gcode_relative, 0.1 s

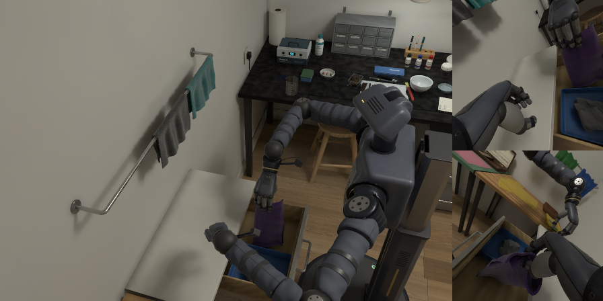R 400 90 235, -1 17 -99, -1 99 17, 0, tips 17 42 123, 22 56 126, 6 54 125, -13 49 122, -28 51 110. L 506 311 257, 6 -7 -100, -58 81 -9, 26, tips 15 -27 124, 21 -67 125, 4 -67 125, -13 -68 122, -28 -70 110. Base. Camera 159 1063 1458, 28 -68 -68, -94 -33 -6

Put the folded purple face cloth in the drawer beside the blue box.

T1 G91 G1 X0.0 Y-4.2 Z-4.4
T2 G91 G1 X0.0 Y0.0 Z0.0 A0.0 B0.0 C0.0 S25.8
